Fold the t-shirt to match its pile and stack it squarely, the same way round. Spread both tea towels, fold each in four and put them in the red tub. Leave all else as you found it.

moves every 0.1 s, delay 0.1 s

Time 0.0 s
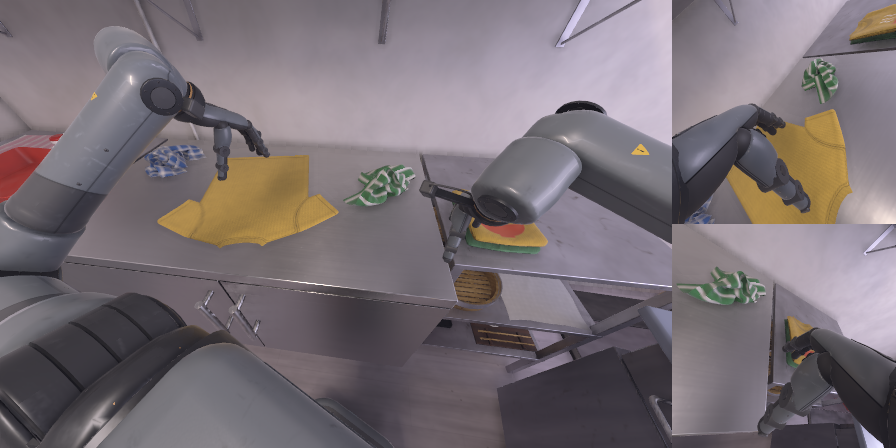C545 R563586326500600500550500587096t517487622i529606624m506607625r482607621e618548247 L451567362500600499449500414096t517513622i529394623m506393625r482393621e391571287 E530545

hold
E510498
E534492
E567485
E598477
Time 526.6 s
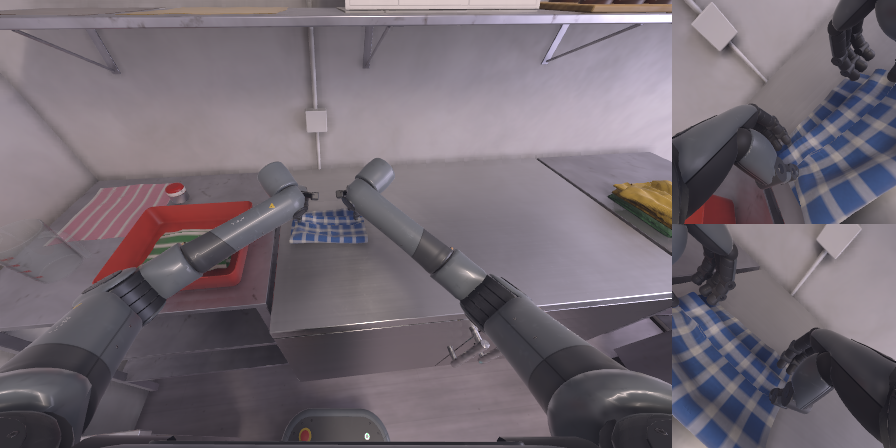C546 R517627387500600498480502598032t517522623i526571625m506571624r485571621e574599293 L476627384500600498490498401032t517477624i526429625m506429625r485429621e415591291 E500546

R500490499t500497500i500503500m500503500r500503500 L500490499t500503500i500497500m500497500r500497500
R501494498 L501494498500501500500
R501498492501501500500t500497500i500502500m500503500r500503500 L501497493t500503500i500497500m500497500r500497500
R501500485501502500500i500502500 L501499488501502500500i500498500
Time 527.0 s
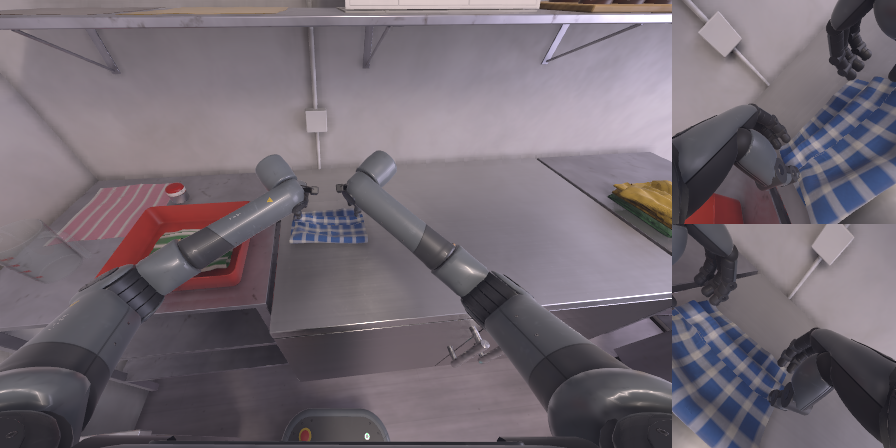C546 R518622387500600498480502598038t517520623i526574625m506574624r485574621e574598294 L476622383500600498489498401038t517480624i526426625m506426625r485426621e414590292 E500546

R501501477501503500500t500497500i500502500m500502500r500502500 L502500481501502500500t500503500i500498500m500498500r500498500
R502500471i500502500m500502500r500502500 L503501476501502500500i500498500m500498500r500498500
R502501469500502500500t500498500 L504501474500502500500
R502502470500502500500t500498500i500502500e513510484 L503501475500502500500t500502500m500498500
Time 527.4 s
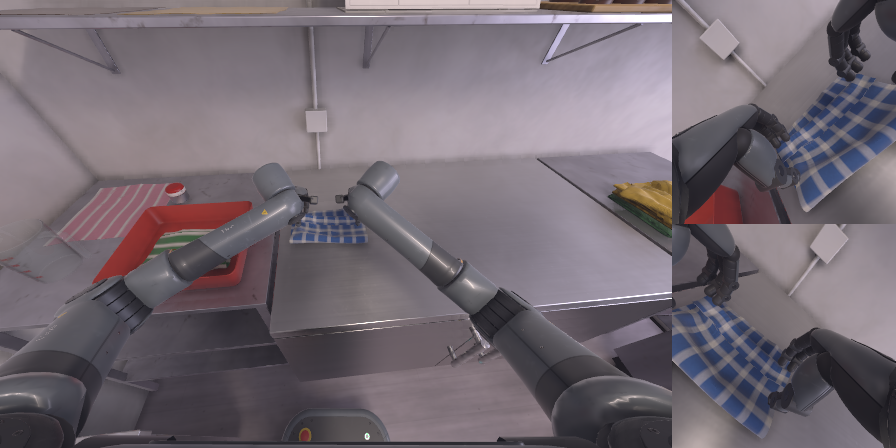C546 R518622376500600500484500599044t517517623i526577625m506577624r485577621e578602289 L477622375500600500486500401043t517483624i526423625m506423625r485423621e411592288 E500546

R501502472m500501500r500501500 L503501478500502500500t500501500i500499500m500499500r500499500
R501502477500501500500 L502502482
R501501487 L501501489
hold
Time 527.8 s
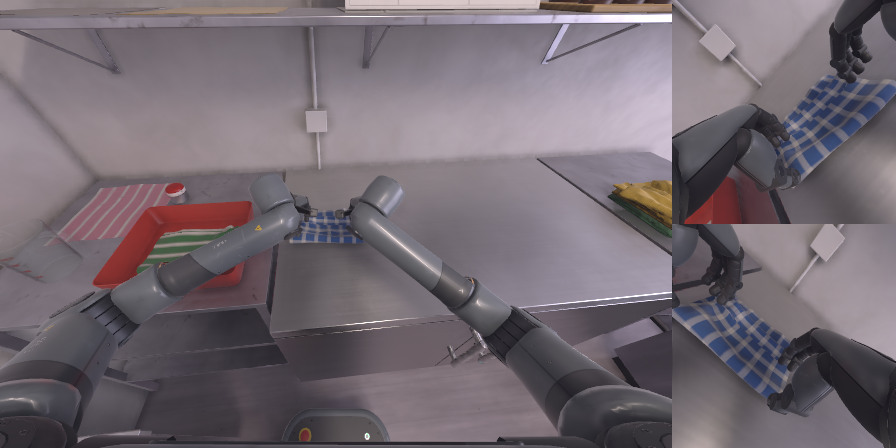C546 R519623365500600500486500599046t517515623i526578625m506578624r485578621e583607282 L478622366500600500484500401045t517484624i526422625m506422625r485422621e407594283 E500546

hold
hold
R500500500
L501500500
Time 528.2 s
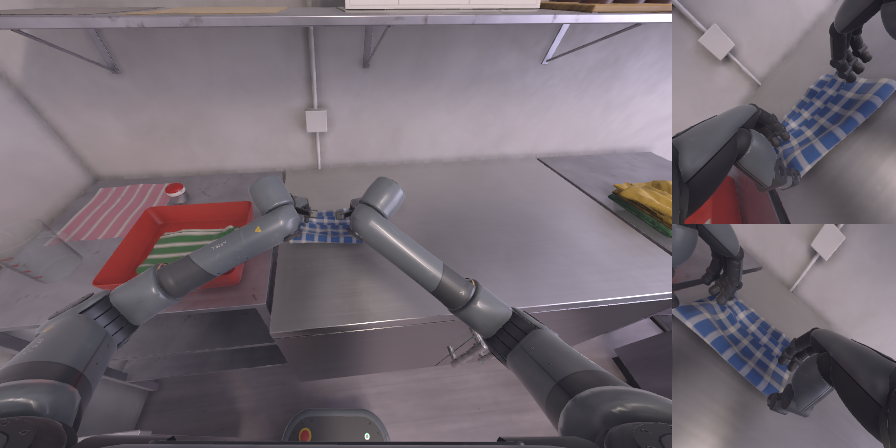C546 R519623365500600500486500599046t517515623i526578625m506578624r485578621e583607281 L478623365500600500484500401046t517484624i526422625m506422625r485422621e407594282 E500546

R500504500 L501504500
R500509501 L500509501
R500512502 L500512501
R500513503 L500513501
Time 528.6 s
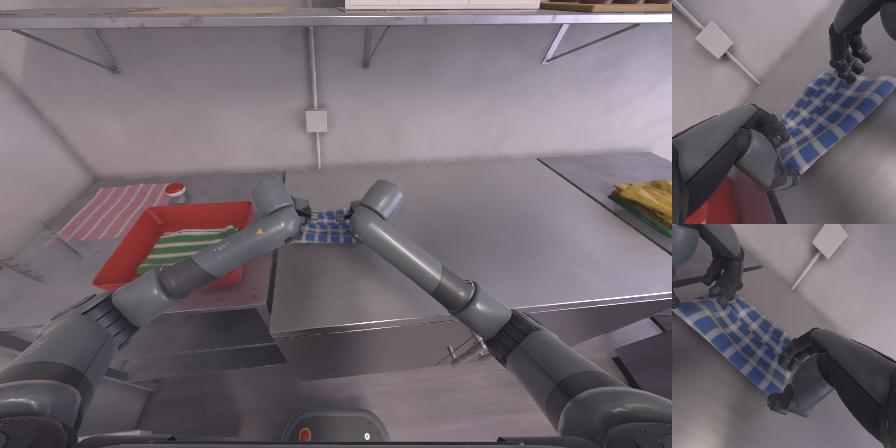C546 R519626365500600500486500599046t517515623i526578625m506578624r485578621e583607281 L478625366500600500484500401046t517484624i526422625m506422625r485422621e407595282 E500546

R500514502 L499515500e499502497
R500514501 L500515500
R500513501 L499514501
R500513501 L500513500
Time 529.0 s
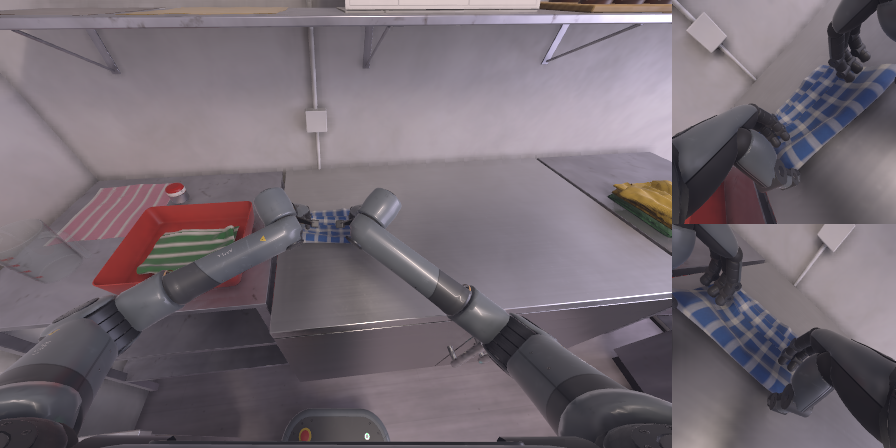C546 R519631366500600500486500599046t517515623i526578625m506578624r485578621e583609279 L478631366500600500485499401046t517484624i526422625m506422625r485422621e407596281 E500546

R500511500 L500511500
R500509500 L500509500
R500507500 L500506500
R500506500 L500505499
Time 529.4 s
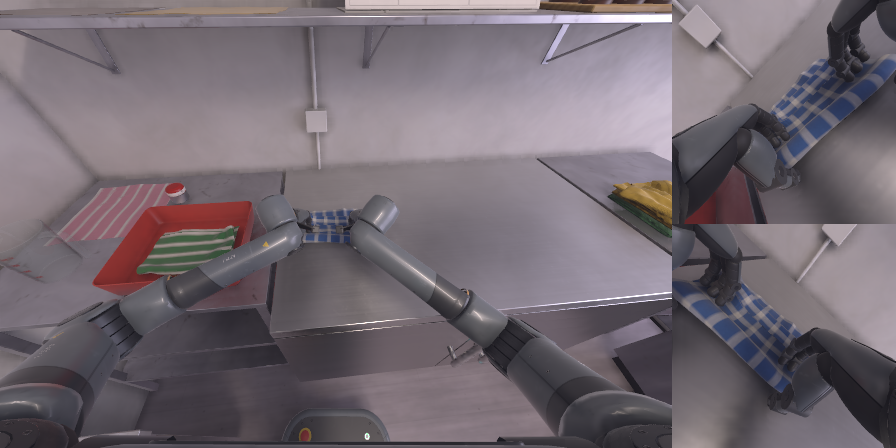C546 R519636367500600500486500599046t517515623i526578625m506578624r485578621e583610278 L478635366500600500485500401046t517484624i526422625m506422625r485422621e408598280 E500546

hold
Rm500501501 L500505500
hold
L500504500499501500500
Ri500500499
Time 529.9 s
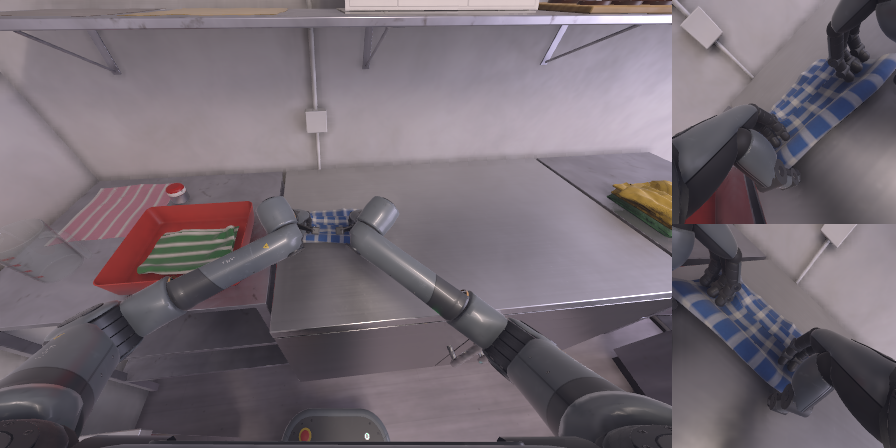C546 R519636367500600501486499599046t517515623i526578625m506577624r485578621e583610278 L478636367500600501485501401046t517484624i526422624m506422624r485422621e408598280 E500546

hold
Rt500503500i500497500m500499501r500497500 Lt500497500i500502500m500503500r500503500
Rt500505500i500496501m500496501r500495500 L500504501t500495500i500505500m500505500r500505500
R500505501t500505500 Lt500495500
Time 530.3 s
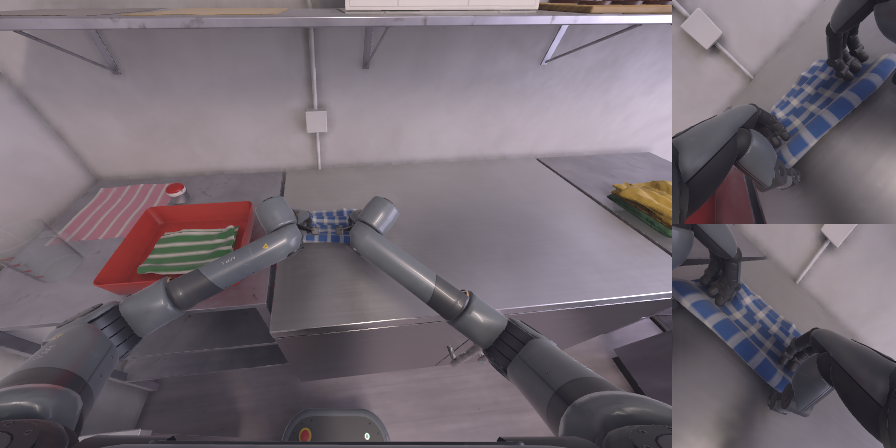C546 R519636367500600501486499599044t517516623i526577624m506577624r485577621e583610278 L478636367500600501484501401044t517483624i526423624m506423624r485423621e407598280 E500546

Rt500504500i500495500m500496501r500495500 L500504501t500495500i500505500m500505500r500505500
R501505501t500504500i499494499m500496500r500495500 L500504501t500496500i500504500m500505500r500505500
R501505501t500504500i499494499m500496500r500495500 L500504501t500496500i500504500r500505500
R501505501t500504500i500495500m500496500r500495500 L499504501t500496500i500504500m500505500r500505500
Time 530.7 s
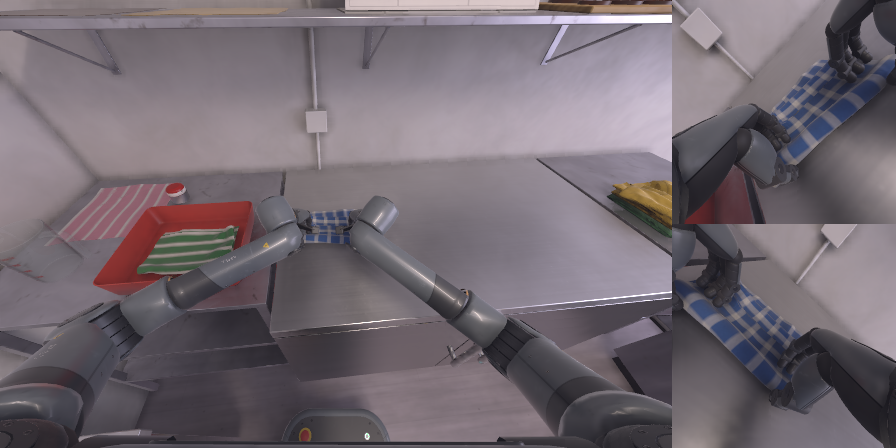C546 R519636368500600501486499599033t517522624i526571624m506571624r485570621e582610278 L478636367500600501484501401033t517478624i526428624m506429624r485430621e408598280 E500546

R501505501t500504500i500496500m500497501r500495500 L499504501t500495500i500504500m500505500r500505500
R501505501t500504500i500496500m500497501r500495500 L499504501t500495500i500504500r500505500
R501505501t500504500i500495500m500497501r500495500 L499504501t500495500i500504500m500505500r500505500
R501505501t500505500m500496501r500495500 L499504502t500495499i500504500m500505500r500505500
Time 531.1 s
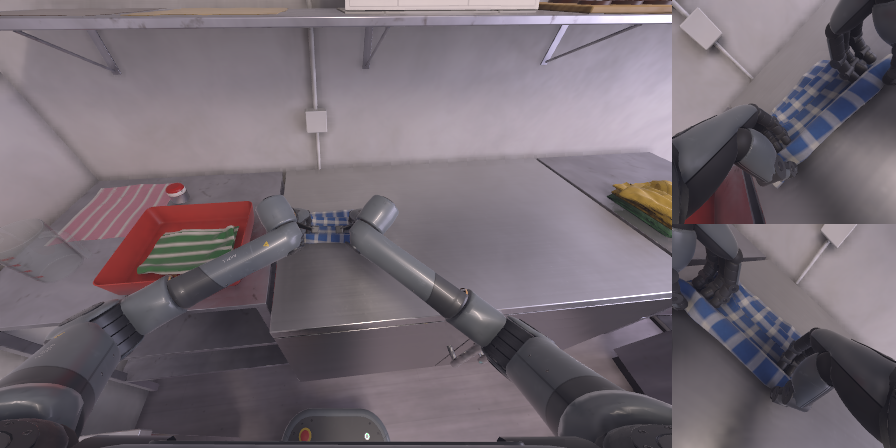C546 R519636368500600501486499599025t517525624i525567624m506567624r486564621e582610279 L478636368500600501484501401024t517473624i526431624m506434624r486436621e408598281 E500546

R501505501t500505500i500495500m500496501r500495500 Lt500495499i500504500m500505500r500505500
R501505502t500506500i500495500m500496501r500495500 L499504501t500495500i500504500m500505500r500505500
Rt500507500i499495500m500496501r500495500 L499504502i500504500m500505500r500505500
R502505501t500503499i499494500m500495500r500495500 Lt500496500i500504500m500505500r500505500
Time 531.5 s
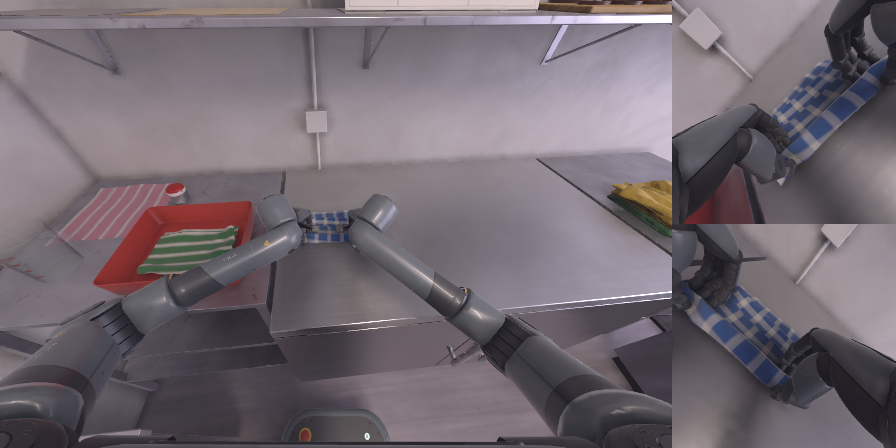C546 R519636369500600501486499599020t517527624i525563625m506563624r486559621e582610279 L478636368500600501484501401016t517469624i525434625m506438625r486441621e408598281 E500546

R502506501i499494500m500495500r500495500 L499505502t500494500i500505500m500505500r500505500
R502506502i499493499m500495500r500495500 Lt500493499i500505500m500505500r500505500
Ri499492499m500495500r500495500 Lt500493499i499505500m500505500r500505500
Ri499492499m500495500r500495500 L498505501t500498499i499506499m500506499r501506500
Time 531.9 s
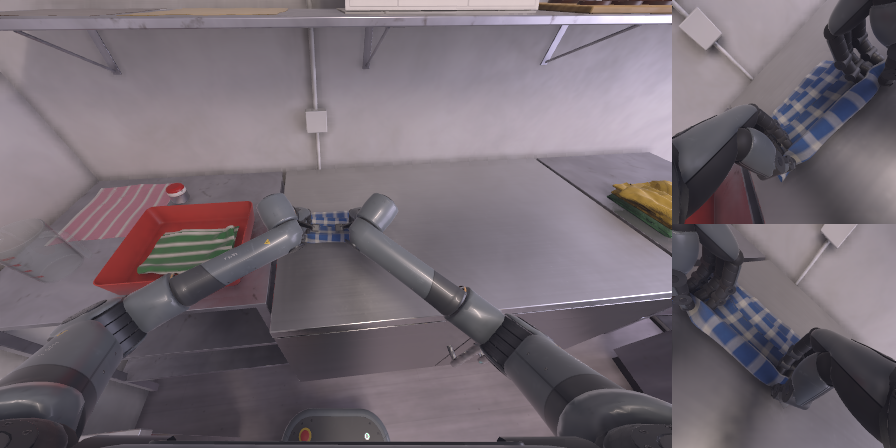C546 R518636370500600501486499599013t517528624i524557625m506558625r487552621e582609280 L479636369501600501483501401008t517466624i525438625m506444625r487447621e409598282 E500546

Ri499493499m500495500r500496500 Li499507499m500506499
Ri500498499m500495500 Li499507499m500506499
Rt500511498i499493498m500498499 Lm500506500
Rt502524493i499486494m500495497 Li499506499
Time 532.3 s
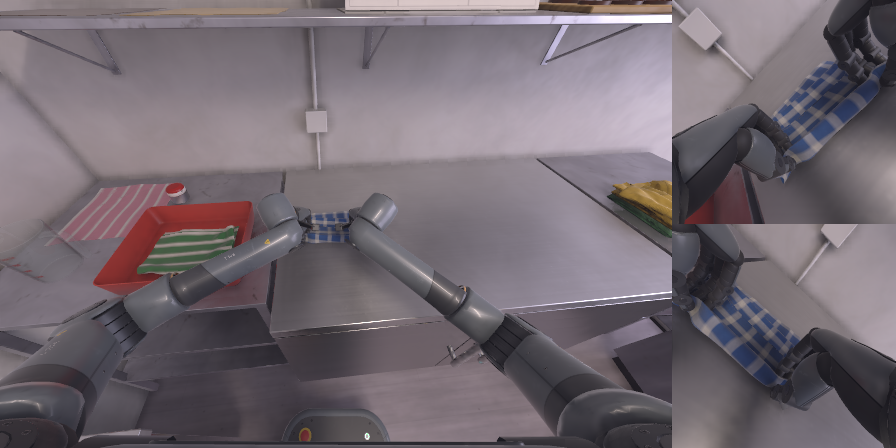C546 R518636370500600501486499599012t517526624i524554625m506554625r487548621e582609280 L479636369501600501483501401005t517467624i524443625m506448625r487452621e409598282 E500546

Rt503535486i498479491m500492495 Li499506499m500501499
Rt504534485i498479490m500491496 Li499506500
Li499506499
Rt504532485 Lt500491498i500504498m500503499
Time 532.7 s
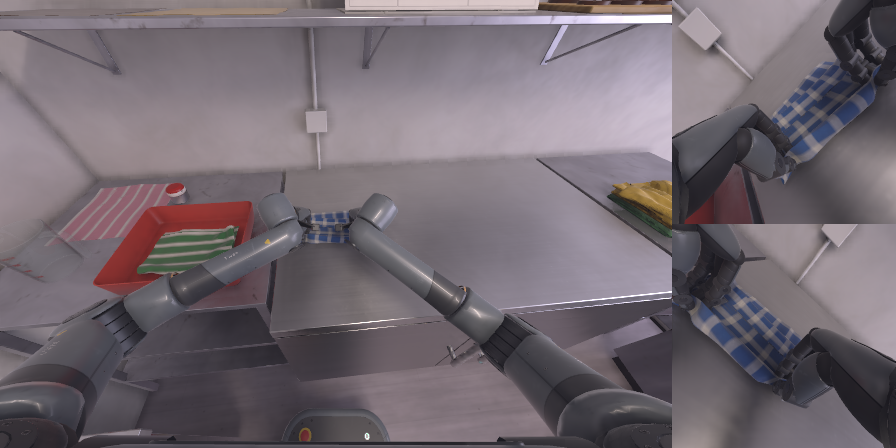C546 R518636369500600501486499599000t517534623i524550624m506552623r487548621e582609280 L479636369500600501483501401003t517468624i524447626m506449625r487453621e409598282 E500546

Rt504533485i498479490m500491496 Lt501478493i499511495m500508497
Lt503466485i499517491m500511494
Rt504534485 Lt504464483i498520490m500512494
R502502501t504535484i498479489m500490495 L498502501
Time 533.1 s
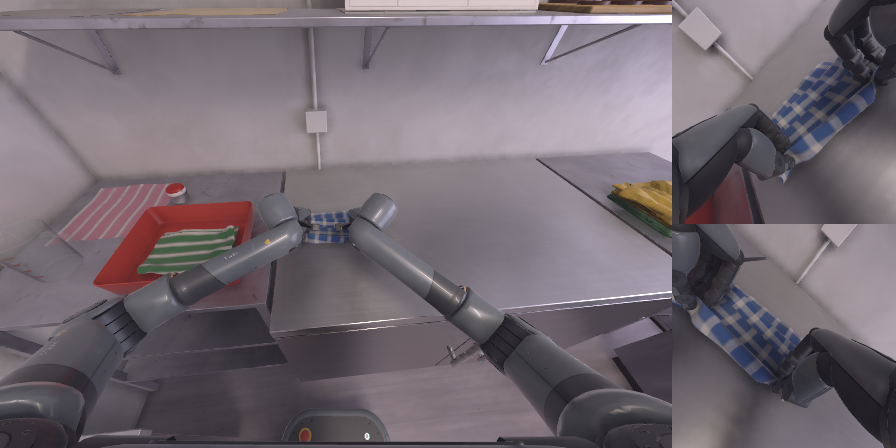C546 R518636370499600501486499599000t517533623i524549624m506551624r487548621e581609280 L479636369500600501483501401000t517464624i524447625m506449625r487453621e409598282 E500546

R502497502500500500500 L498497502500499500500
R502492503502500500500 L498492503502499500500i498521490m500513493
R502486503 L498486503t505465483
R502483502502500500500 L498483502502500500500
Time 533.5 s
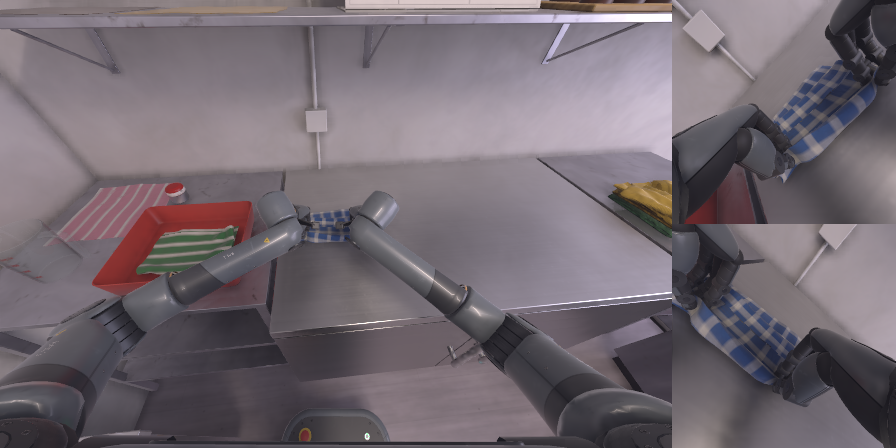C546 R518633369499600502486498599000t517534623i524550625m506551624r487548621e582609279 L478633369501600502484502401000t517464624i524447625m506449626r487452621e408597281 E500546

R502483502503500500500 L499483502503500500500
R502485503 L499486502i498522490m500514493
R502488503502500500500 L498488503502500500500
R502492501 L498492502
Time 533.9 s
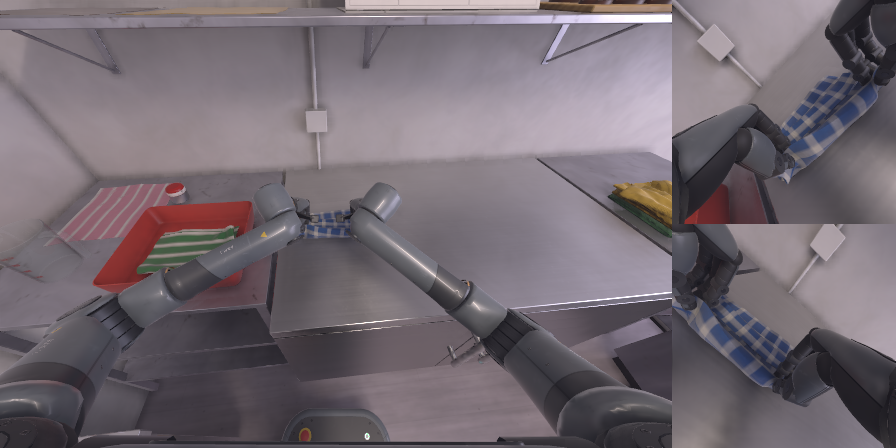C546 R519628371499600505486495599000t517534623i524550625m506551624r487548621e582608281 L478627370501600505484505401000t517464624i524447625m506450626r487452621e408596282 E500546

hold
R502499500 Lt505464483
Lt505463482
hold
Li498522489
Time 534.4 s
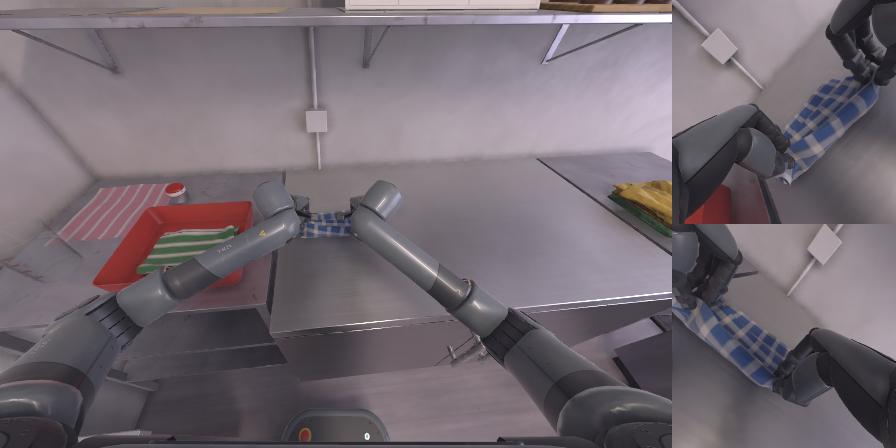C546 R519626371499600506486494599000t517534623i524550625m506551624r487548621e582607281 L478625371501600506484506402000t517464624i524448625m506450626r487452621e408596282 E500546

hold
R502494502501501500500 L498494502501500500500
R501488504502501500500 L498488504502500500500
R501482506503500500500 L498482506503499500500e497492504
R500478507504500500500 L497478507504499500500
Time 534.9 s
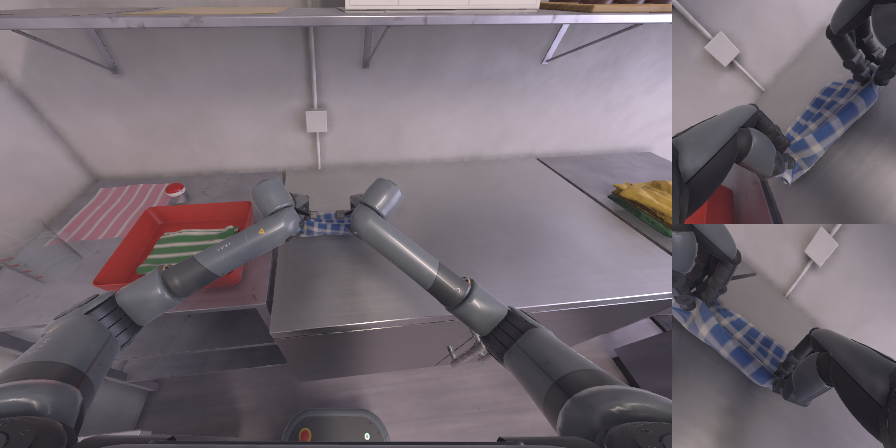C546 R518623372499600507486493599000t517534623i524550625m506551624r487548621e582607282 L478623371502600507484507402000t517465624i524448625m506450626r487452621e407595283 E500546

R500474507505500500500 L497475507504500500500
R500472506505500501500e502492509 L497472507505500499500
R500470506505500501500m500489495 L497469506506500499500
R499468506505500500500 L497468505506500499500
